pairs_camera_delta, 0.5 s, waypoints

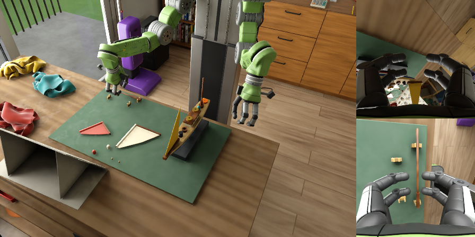R -293 -147 1418, 0 51 86, 44 -77 46, 22, tips 18 -19 130, 18 19 130, -18 19 131, -18 -19 130. L 232 15 1053, -21 92 34, 9 37 -92, 37, tips 19 27 131, 18 -26 131, -18 -26 131, -18 26 131. Base. Camera 935, 1 -72 -69

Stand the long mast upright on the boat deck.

R: position x=+7 y=-9 z=+13 rotation rx=-1.6 ry=+5.3 rz=-3.2 index index_x=+0 index_y=-1 index_z=+0 middle middle_x=+0 middle_y=+0 middle_z=+0 ring ring_x=+0 ring_y=+0 ring_z=+0 | L: position x=+0 y=+0 z=+0 rotation rx=+0.0 ry=+0.0 rz=-0.1 grip=-1 thumb thumb_x=+0 thumb_y=+0 thumb_z=+0 index index_x=+0 index_y=+0 index_z=+0 middle middle_x=+0 middle_y=+1 middle_z=-1 ring ring_x=+0 ring_y=+0 ring_z=+0 | base forward=+0 left=+0 turn_left=+0.0
